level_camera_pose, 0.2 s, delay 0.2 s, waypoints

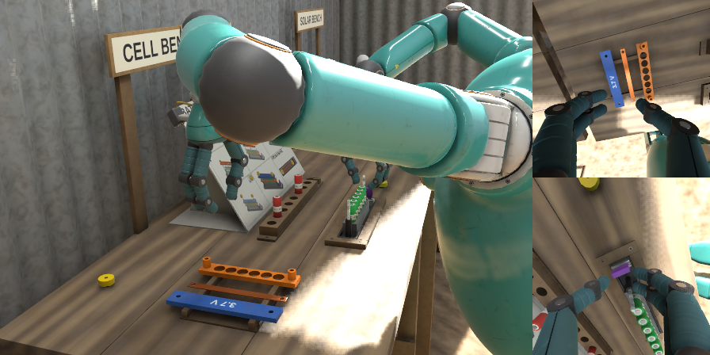R 211 405 1184, 0 100 1, 74 0 -67, 31, tips 0 -24 145, 12 24 147, -12 23 146. L -83 281 769, 0 100 1, 60 0 80, 39, tips 0 29 146, 12 -27 146, -12 -27 146. Base. Camera 1322, -1 31 95, 100 4 0
R553601546500600501574500433031t500500500i500500500m500500500 L479570442500600501560500580039t500500500i500500500m500500500 B500500500

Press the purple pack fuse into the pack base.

Rt500501500i500501500m500499500 L479570442500600500559500580039
